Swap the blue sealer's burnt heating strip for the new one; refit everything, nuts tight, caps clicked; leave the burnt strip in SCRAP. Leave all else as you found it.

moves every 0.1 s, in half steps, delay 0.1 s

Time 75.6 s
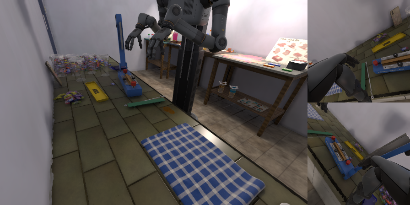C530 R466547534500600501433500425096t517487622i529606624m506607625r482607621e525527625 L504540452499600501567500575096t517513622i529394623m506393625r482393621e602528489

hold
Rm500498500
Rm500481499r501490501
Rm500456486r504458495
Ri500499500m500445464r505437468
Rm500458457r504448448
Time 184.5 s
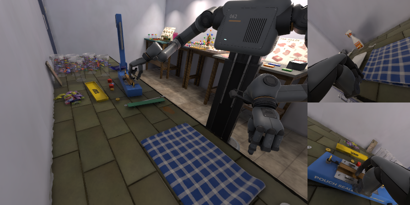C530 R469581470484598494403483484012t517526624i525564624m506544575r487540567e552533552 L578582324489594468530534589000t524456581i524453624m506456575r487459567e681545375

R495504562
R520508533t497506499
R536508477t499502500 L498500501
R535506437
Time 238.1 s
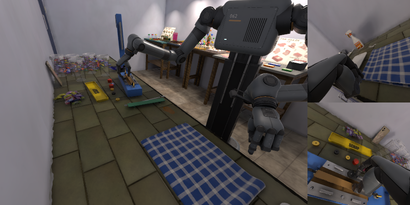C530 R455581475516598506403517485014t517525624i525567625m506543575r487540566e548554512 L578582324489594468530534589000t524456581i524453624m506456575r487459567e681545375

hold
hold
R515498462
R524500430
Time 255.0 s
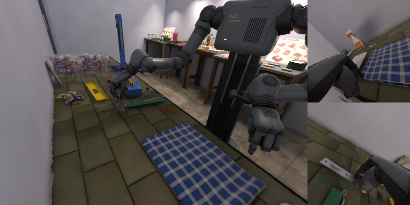C530 R458589407496600492405493471000t516539623i524555624m506556624r487542557e547552479 L578582324489594468530534589000t524456581i524453624m506456575r487459567e682545375

R497534488 L499500503
R499524498t503519493i499489496m500492496r500501500
R501514502t501506498i500496499m500497499r500501500
R502506499t500499500i500501500m500501500r500499500 L502498499
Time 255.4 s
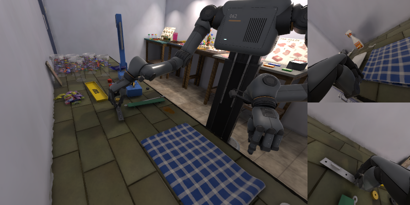C530 R457596404496600492405493471000t516539623i524555625m506556624r486543557e547551478 L578582324489594468530534589000t524456581i524453624m506456575r487459567e681545375

Rt500499500i500501500r500499500
R500502500t500499499i500502499m500503500
Rt500498499i500502499m500503500
Rt500496500i500505500m500506501r500500502
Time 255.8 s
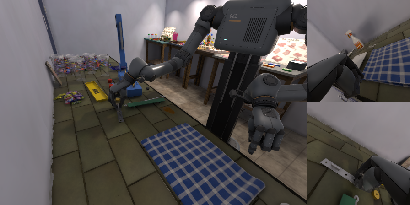C530 R457596404495600491405493471004t516536623i524557625m506557624r487542557e548551478 L578582324489594468530534589000t524456581i524453624m506456575r487459567e681545375

Rt500496500m500506501r500499505
Rm500506501r500498506
Rt500499500m500505501r500499506
Rr500500505
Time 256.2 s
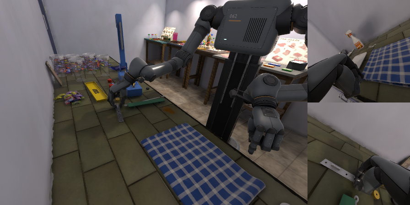C530 R457596404495600491405493471014t516532623i525561625m506563624r487540562e547551478 L578582324489594468530534589000t524456581i524453624m506456575r487459567e682545375

hold
Rm500501501r500500502
hold
R500496500m500500501
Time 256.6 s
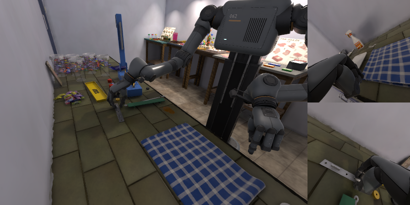C530 R457596404495600491405493471015t516532623i525562625m506565624r487541566e547551478 L578582324489594468530534589000t524456581i524453624m506456575r487459567e682545375

R500482500
R500464506m500499500
R498446518m500497500 L500500500
R497446540
